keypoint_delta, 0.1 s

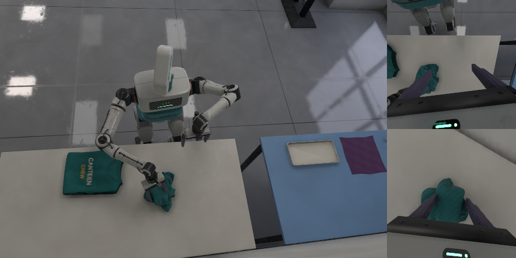R -17 1673 340, 21 91 -36, -87 0 -50, 90. L 179 1443 609, 0 100 0, 97 0 26, 128. Base. Camera 2587, 11 90 43, 99 -12 0

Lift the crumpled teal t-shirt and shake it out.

R509526491500500501501500499
